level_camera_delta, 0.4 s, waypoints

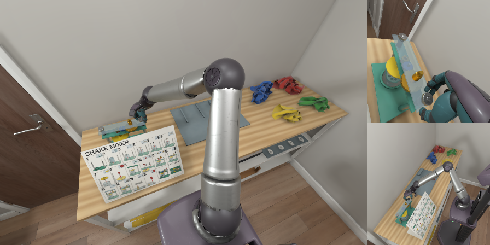R -233 610 554, 3 100 0, -83 2 55, 34, tips 15 22 124, 23 72 126, 6 71 125, -10 41 65, -21 39 60. Base. Camera 833, 0 75 66, 100 0 0

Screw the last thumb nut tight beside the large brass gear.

R502496503498389503501t499499500i501500500m500500500r500500501l500500500 B500500500
